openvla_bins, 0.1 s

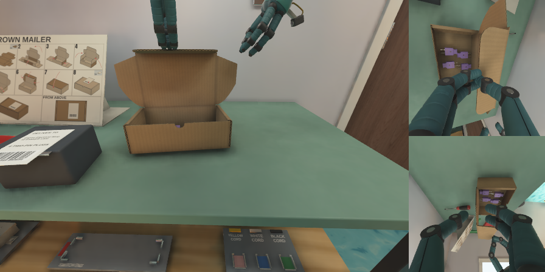R 114 -237 430, -54 76 36, 12 49 -86, 30, tips 0 -24 145, 12 23 146, -12 23 147. L -77 -202 350, -5 65 76, -10 -76 65, 0, tips 0 3 143, 12 0 144, -12 1 145. Base. Head -7 28. Camera 219, 0 -88 -47

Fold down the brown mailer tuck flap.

128 128 128 128 128 128 60 128 128 128 128 128 128 128 128 128 128 133 130 128 128 128 0 128 131 131 128 126 130 128 126 130 128 128 128 128 128
